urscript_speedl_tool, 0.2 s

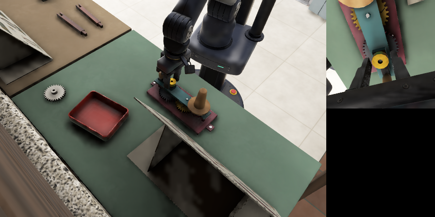R 69 677 601, 1 100 1, -69 1 -72, 38. Base. Camera 761, 5 81 58, 100 -6 0

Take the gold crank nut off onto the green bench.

speedl(in_tool([0.000, -0.004, 0.000, -0.03, -0.02, 2.05]), a=5)
rq_move(167)
set_base([0.000, 0.000, 0.00])
